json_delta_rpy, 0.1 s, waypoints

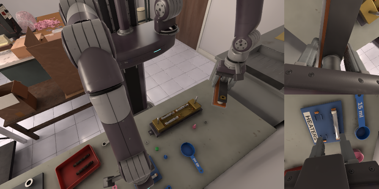R 544 -247 889, -1 -1 -100, 100 1 -1, 36. L 416 267 966, -1 1 -100, -80 -60 0, 56. Base. Camera 632 -238 1436, -60 25 -76, 48 87 -9

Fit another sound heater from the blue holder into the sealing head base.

{"right": {"position": {"x": 13.0, "y": 12.8, "z": -18.4}, "rotation": {"roll": 0.3, "pitch": -0.4, "yaw": -0.6}}, "left": {"position": {"x": -0.5, "y": -0.7, "z": 4.2}, "rotation": {"roll": 0.2, "pitch": -0.1, "yaw": -0.5}, "grip": 0.48}, "base": {"forward": 0.7, "left": 0.0, "turn_left": 0.0}}
